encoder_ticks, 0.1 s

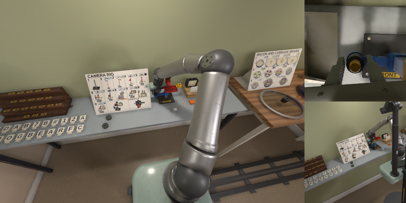R joints 31 45 43 101 -49 37 30, 625 0 84, 25 3 -97, 12 -99 1, 39. Torso joints 533. Base. Camera 9 137 720, 64 -11 -76, -17 -99 0
2405,2565,2535,3195,1488,2465,2389,39,533,0,0,2048

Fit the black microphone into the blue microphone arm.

2405,2565,2535,3195,1488,2466,2389,44,533,0,0,2048
